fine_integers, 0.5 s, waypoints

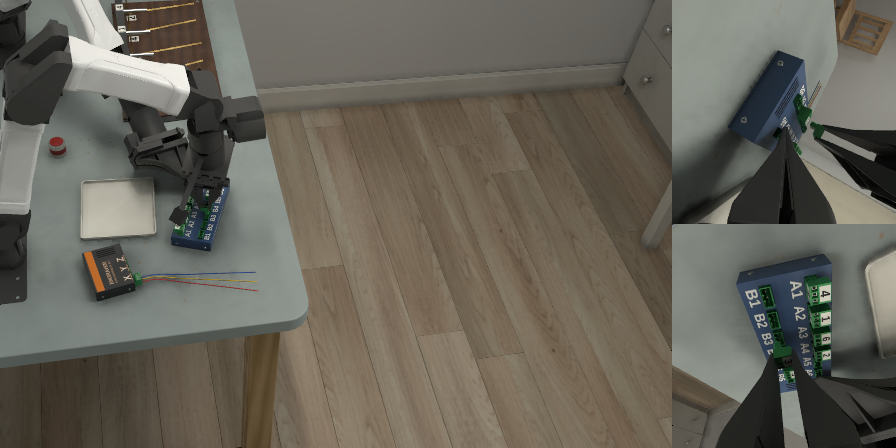R 401 -279 61, 7 26 -96, -94 34 2, 14. L 397 -191 36, 30 -83 -47, 22 -41 88, 0. Camera 279 -1362 1248, 21 63 -75, 97 -22 9
40135,-27910,6084,-16808,23950,2538,1400,39651,-19124,3622,20148,4243,1658,0

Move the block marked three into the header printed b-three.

40006,-27917,5592,-16814,23966,2556,400,39648,-19117,3601,20131,4275,1641,0
